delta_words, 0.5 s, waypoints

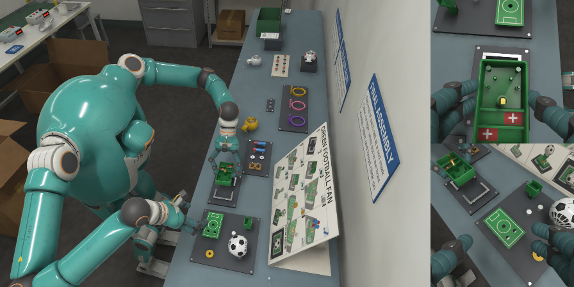R -110 783 455, 51 77 39, 60 1 -80, 68, tips 0 -43 146, 12 42 146, -12 42 146. L -11 855 678, -10 86 -49, -98 1 20, 53, tips 0 35 145, 12 -34 146, -12 -34 146. Base. Camera 936, -4 72 70, 100 6 0

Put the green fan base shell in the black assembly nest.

R right 0 tipaway 0 open 1t500500500i500500500m500500500 L left 3 down 27 near 27 cw 1 close 15t500482496i500513498m500513498 B500500500
